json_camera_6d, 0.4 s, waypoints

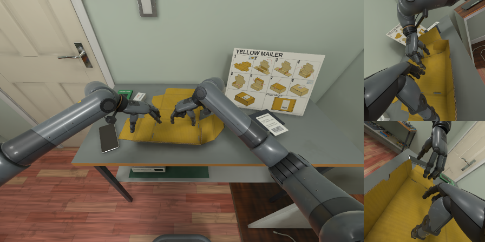R 6 3 680, -1 68 73, -97 -18 15, 54, tips 17 -2 124, 28 94 125, 6 44 75, -13 40 67. L -155 15 624, 4 67 74, -87 39 -30, 96, tips 17 13 122, 29 -106 123, 6 -107 125, -18 -107 121. Base. Head 0 47. Camera 555, 0 -68 -73
{"right": {"position": [0.006, 0.003, 0.680], "rotation": [-0.230, 0.709, -0.667, -0.973, -0.176, 0.150], "gripper": 0.054, "thumb": [0.017, -0.002, 0.124], "index": [0.028, 0.094, 0.125], "middle": [0.006, 0.044, 0.075], "ring": [-0.013, 0.040, 0.067]}, "left": {"position": [-0.155, 0.015, 0.624], "rotation": [0.487, 0.633, -0.602, -0.873, 0.385, -0.300], "gripper": 0.096, "thumb": [0.017, 0.013, 0.122], "index": [0.029, -0.106, 0.123], "middle": [0.006, -0.107, 0.125], "ring": [-0.018, -0.107, 0.121]}, "base": [0.000, 0.000, 0.000], "head": [0.000, 0.820]}

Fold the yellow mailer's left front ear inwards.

{"right": {"position": [0.002, 0.033, 0.713], "rotation": [-0.232, 0.711, -0.663, -0.973, -0.178, 0.148], "gripper": 0.054, "thumb": [0.017, -0.002, 0.123], "index": [0.028, 0.094, 0.125], "middle": [0.006, 0.044, 0.075], "ring": [-0.013, 0.040, 0.067]}, "left": {"position": [-0.164, 0.033, 0.582], "rotation": [0.636, 0.553, -0.538, -0.770, 0.506, -0.390], "gripper": 0.096, "thumb": [0.017, 0.013, 0.122], "index": [0.029, -0.106, 0.124], "middle": [0.006, -0.107, 0.125], "ring": [-0.018, -0.107, 0.121]}, "base": [0.000, 0.000, 0.000], "head": [-0.001, 0.820]}
